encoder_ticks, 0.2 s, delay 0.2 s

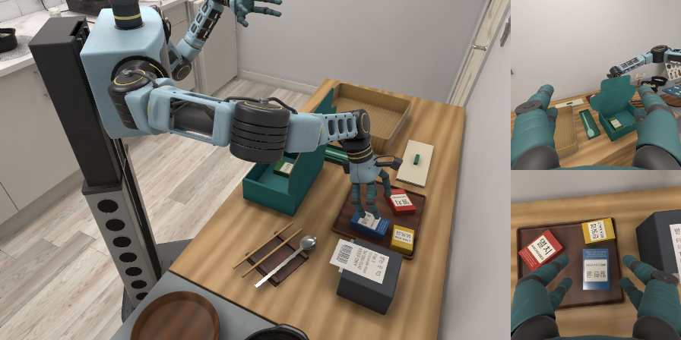R joints 98 46 -119 85 -111 66 2, 597 -339 98, 33 -31 -89, -70 -72 0, 72, tips 19 -44 131, 19 44 131, -19 44 131, -19 -44 131. L joints 8 36 31 127 -69 77 -123, 419 228 405, 46 -88 -7, -89 -46 -4, 112, tips 19 66 131, 19 -66 131, -19 -66 131, -19 66 131. Torso joints 751. Base. Camera 183 -888 730, 14 75 -65, 98 -19 0
3166,2571,699,3020,784,2799,2076,72,19,-44,131,19,44,131,-19,44,131,-19,-44,131,2142,2460,2401,3496,1259,2920,650,112,19,66,131,19,-66,131,-19,-66,131,-19,66,131,751,0,0,2048

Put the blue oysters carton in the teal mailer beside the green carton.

3106,2538,694,2946,771,2745,2071,73,19,-45,131,19,45,131,-19,44,131,-19,-44,131,2142,2460,2401,3496,1259,2920,650,112,19,66,131,19,-66,131,-19,-66,131,-19,66,131,751,0,0,2048
